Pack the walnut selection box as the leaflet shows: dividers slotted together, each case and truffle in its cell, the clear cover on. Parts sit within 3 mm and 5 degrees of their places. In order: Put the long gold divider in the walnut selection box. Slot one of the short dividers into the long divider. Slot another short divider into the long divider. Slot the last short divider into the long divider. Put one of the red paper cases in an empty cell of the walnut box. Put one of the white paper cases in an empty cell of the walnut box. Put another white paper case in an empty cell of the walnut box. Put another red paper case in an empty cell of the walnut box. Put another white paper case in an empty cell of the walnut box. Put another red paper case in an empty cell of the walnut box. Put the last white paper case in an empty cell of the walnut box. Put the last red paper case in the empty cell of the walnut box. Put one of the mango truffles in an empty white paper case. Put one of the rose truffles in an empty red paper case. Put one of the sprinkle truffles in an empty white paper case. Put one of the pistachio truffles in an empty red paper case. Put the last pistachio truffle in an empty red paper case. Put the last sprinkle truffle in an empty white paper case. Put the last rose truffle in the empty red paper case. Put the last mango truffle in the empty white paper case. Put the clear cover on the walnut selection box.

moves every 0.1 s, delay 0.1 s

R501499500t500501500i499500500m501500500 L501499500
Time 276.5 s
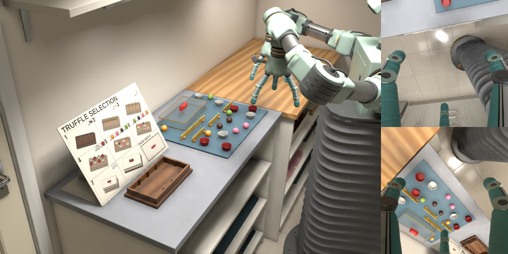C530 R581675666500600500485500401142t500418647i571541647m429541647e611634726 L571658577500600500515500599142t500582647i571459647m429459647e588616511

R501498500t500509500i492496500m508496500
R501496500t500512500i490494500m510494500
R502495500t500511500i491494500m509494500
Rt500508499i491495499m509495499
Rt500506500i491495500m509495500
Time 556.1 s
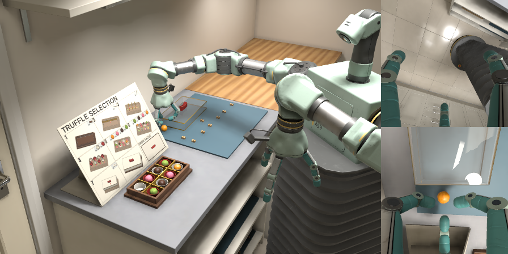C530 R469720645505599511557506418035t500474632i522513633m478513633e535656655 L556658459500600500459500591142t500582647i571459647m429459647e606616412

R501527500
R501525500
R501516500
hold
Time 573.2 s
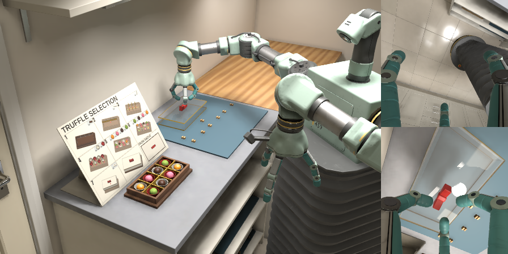C530 R490714678500600500590500457043t500470632i526515632m475514632e561645673 L556658459500600500459500591142t500582647i571459647m429459647e606616412

R502520500500500500500
R501516500
R501510499
hold
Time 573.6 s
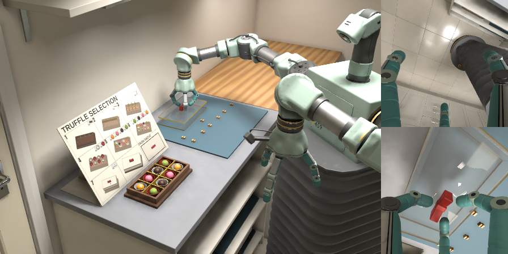C530 R490721678500600500590500457043t500470632i526515632m475514632e559646673 L556658459500600500459500591142t500582647i571459647m429459647e606616412

hold
Rt500505500i497498500m503498500
Rt500506500i496498500m504498500
hold
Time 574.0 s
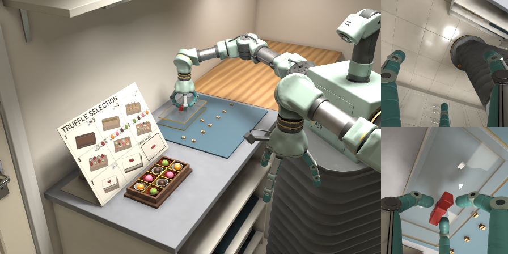C530 R490722678500600500590500457039t500473632i525514632m476514632e559646672 L556658459500600500459500591142t500582647i571459647m429459647e606616412

Rt500504500i496498500m504498500
Ri496498500m504498500
Rt500502500i496498500m504498500
Rt500497500i496498500m504498500
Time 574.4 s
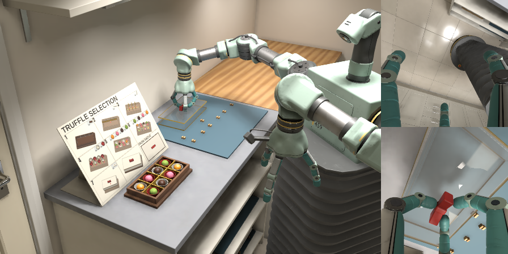C530 R490722678500600500590500457029t500477633i520512632m480511632e559646672 L556658459500600500459500591142t500582647i571459647m429459647e606616412

Rt500497500i496498500m504498500
Ri496498500m504498500
Ri496498500m504498500
Ri496498500m504498500
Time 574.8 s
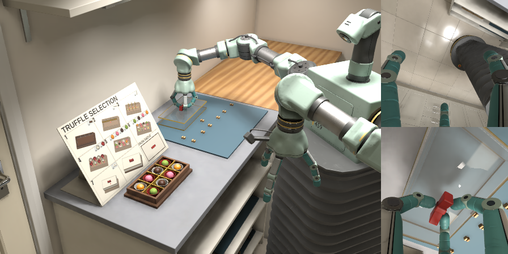C530 R491722678500600500590500457025t500474633i516509632m485509632e559646672 L556658459500600500459500591142t500582647i571459647m429459647e606616412

Ri496497500m504497500
Ri496497500m499500500
Ri496497500m499500500
Ri495497500
Rt500504500i498499499m502499499
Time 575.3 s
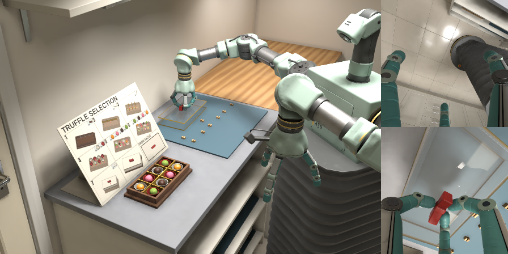C530 R491722678500600500590500457020t500474633i511507633m487508633e559646672 L556658459500600500459500591142t500582647i571459647m429459647e606616412

Rt500509497i493496494m508495495
Rt500513494i487492488m515491489
Rt500516490i483489483m517490485
Rt500515491i485489485m516490486
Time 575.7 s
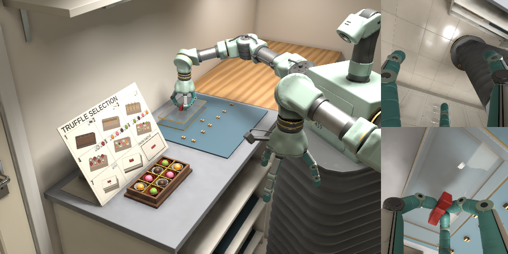C530 R490722678500600500590500457014t500477632i508507632m489507631e559646672 L556658459500600500459500591142t500582647i571459647m429459647e606616412

hold
hold
Ri486488486
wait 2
R502490500
R502481500
R501469500
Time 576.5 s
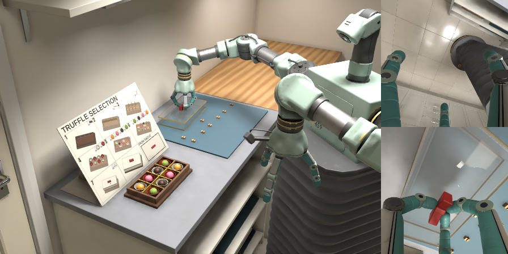C530 R491721678500600500590500457014t500478632i508507632m489507631e559646672 L556658459500600500459500591142t500582647i571459647m429459647e606616412

R501463499
R501470499
R502482499
hold
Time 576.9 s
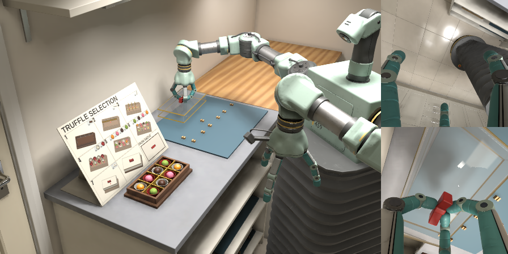C530 R490712678500600500590500457014t500478632i508507632m489507631e561644673 L556658459500600500459500591142t500582647i571459647m429459647e606616412

hold
hold
R507492488
R513487475
R520486458e516496507
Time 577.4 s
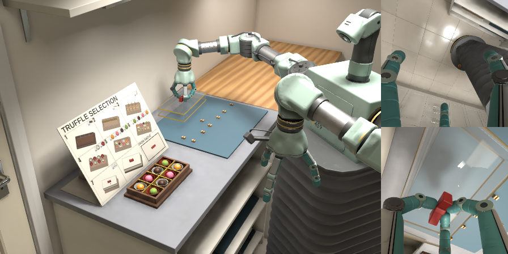C530 R491711678500600500590500457014t500478632i508507632m489507632e561644673 L556658459500600500459500591142t500582647i571459647m429459647e606616412

R525489447501501500500t500514491i487487487m517490486e516499507
R527492439e513501505
R526494435500501500500e506500502
R523496433500501500500
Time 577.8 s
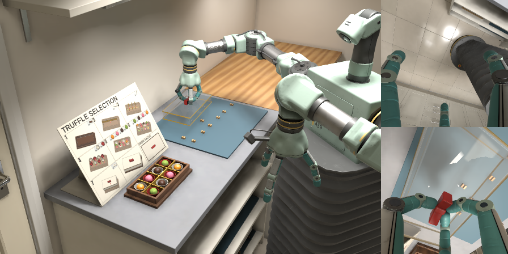C530 R498707662500600501590501456014t500478632i508507632m490507632e567643676 L556658459500600500459500591142t500582647i571459647m429459647e606616412

R519497432
R515497431500501500500
R511497431
R507497431
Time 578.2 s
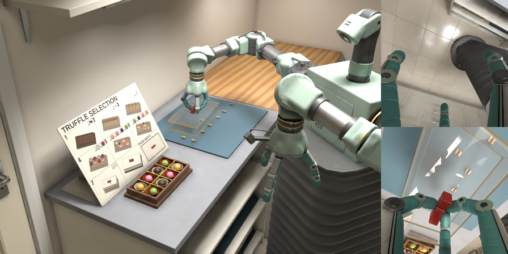C530 R504707640499600502589501455014t500478632i508507632m490507632e565643675 L556658459500600500459500591142t500582647i571459647m429459647e606616412

R503497430500501501500
R499497430
R495498430
R489498431
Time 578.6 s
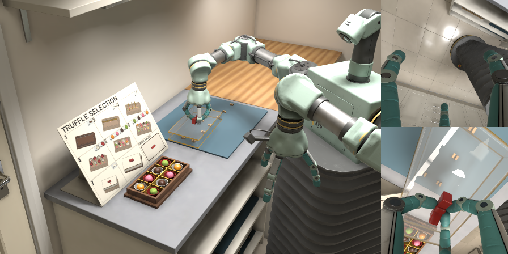C530 R505707617499600502589502454014t500478632i508507632m490507632e553647669 L556658459500600500459500591142t500582647i571459647m429459647e606616412

R485498432500501500500e443513453
R480498434
R476498435
R472499437501500501500t500515490m516490485
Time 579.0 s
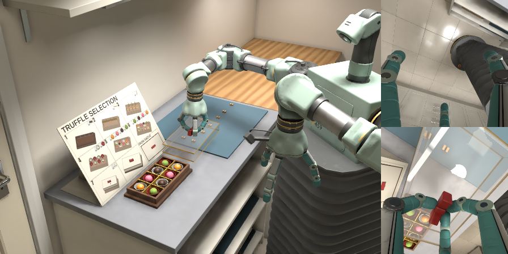C530 R500707595499600502589502454014t500478632i508507632m490507632e535652655 L556658459500600500459500591142t500582647i571459647m429459647e606616413

R469499438
R466499440501501501500
R463499442
R461500446500501501500
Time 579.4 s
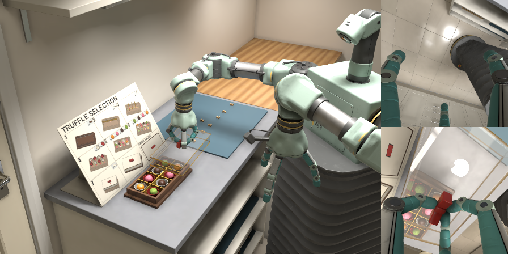C530 R490707574498600503588503453014t500478632i508507632m490507632e520654636 L556658459500600500459500591142t500582647i571459647m429459647e606616412

R461502450i487487488
R466506459
R473509468
R484507481
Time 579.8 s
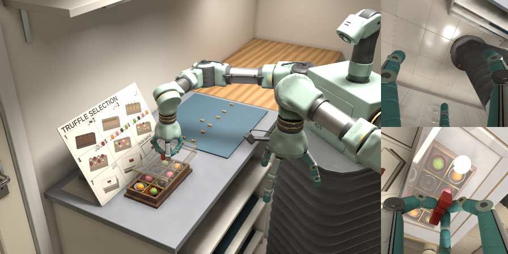C530 R477708557499600504588503453014t500478632i508507632m490507632e512654617 L556658459500600500459500591142t500582647i571459647m429459647e606616412

R493503491
R499500498500501501500
hold
R501498500500500501500
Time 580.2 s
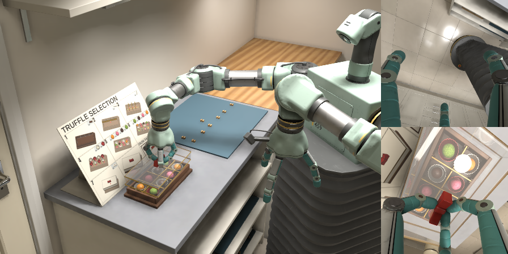C530 R473711552498600504588503452014t500478632i508507632m490507632e510655611 L556658459500600500459500591142t500582647i571459647m429459647e606616412

R501498500
R501501500500501500500
R501506500500503499500
R501509500500504498500
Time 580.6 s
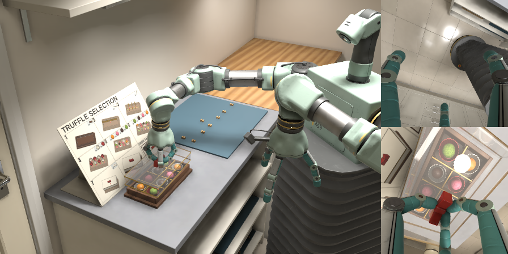C530 R472711552498600504588504452014t500478632i508507632m490507632e510655611 L556658459500600500459500591142t500582647i571459647m429459647e606616412

R501509500
R501505501
R500502503
R500500504
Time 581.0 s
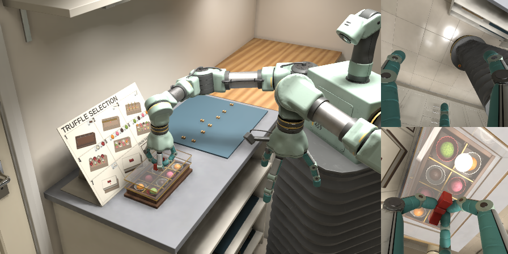C530 R472714552499600504586502449014t500478632i508507632m490507632e510657610 L556658459500600500459500591142t500582647i571459647m429459647e606616412

hold
R501500502499500499500
R500501502497500498500
R500504502496500498500
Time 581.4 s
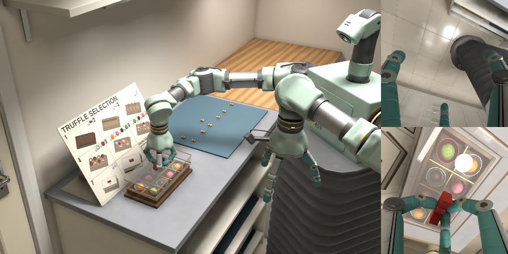C530 R472715553500600503586502449014t500478632i508507632m490507632e510658611 L556658459500600500459500591142t500582647i571459647m429459647e606616412

R500506501497500498500t500515489
R501505501
R501502500499500499500
hold
